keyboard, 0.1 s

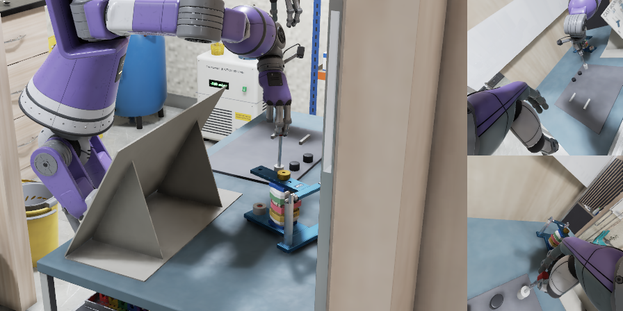R 110 663 1679, 0 100 0, 12 0 -99, 7, tips 15 36 123, 23 60 125, 6 57 124, -10 40 61. L 139 505 2126, 0 100 0, -58 0 81, 58, tips 14 -10 124, 23 -83 126, 6 -83 125, -10 -40 66. Base. Camera 798, 0 40 92, 100 0 0

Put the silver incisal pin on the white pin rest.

R> r13 x7 thumb 0 -2 1 index 0 1 0 middle 0 1 0 ring 0 1 -1
